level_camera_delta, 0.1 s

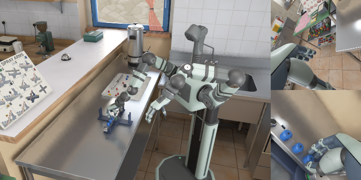R -162 931 1287, 0 100 1, -96 0 30, 15, tips 11 25 105, 21 52 105, 4 53 105, -8 36 47. L 102 651 903, 0 100 0, 90 0 43, 81, tips 13 10 103, 18 -89 104, 3 -89 105, -11 -90 102. Base. Camera 1005, 0 49 87, 100 0 0

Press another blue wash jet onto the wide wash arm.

R501470510500500500507t501495500i500506500m500506500r500499502 L500500500500500500500
